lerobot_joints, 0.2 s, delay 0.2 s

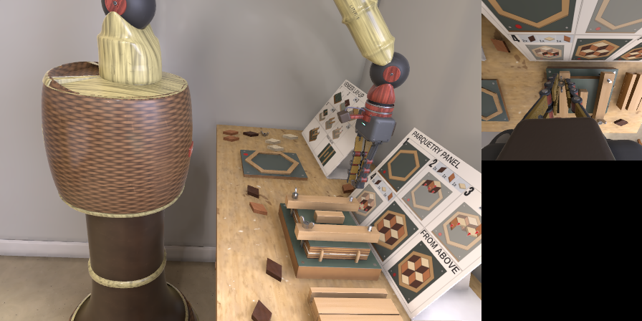R joints 13 30 42 68 0 39 -21, 656 -139 154, 0 0 -100, 14 -99 0, 13. Torso joints 395. Base. Camera 326 -933 556, 3 90 -43, 99 2 10
{"j1.pos": 12.7, "j2.pos": 30.3, "j3.pos": 42.1, "j4.pos": 68.0, "j5.pos": 0.4, "j6.pos": 39.2, "j7.pos": -20.7, "grip.pos": 10, "t1.pos": 395.0, "forward.pos": 0.0, "left.pos": 0.0, "turn_left.pos": 0.0}

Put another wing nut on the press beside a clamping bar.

{"j1.pos": 13.3, "j2.pos": 31.9, "j3.pos": 41.9, "j4.pos": 66.8, "j5.pos": -0.2, "j6.pos": 38.7, "j7.pos": -19.6, "grip.pos": 0, "t1.pos": 395.0, "forward.pos": 0.0, "left.pos": 0.1, "turn_left.pos": 0.0}
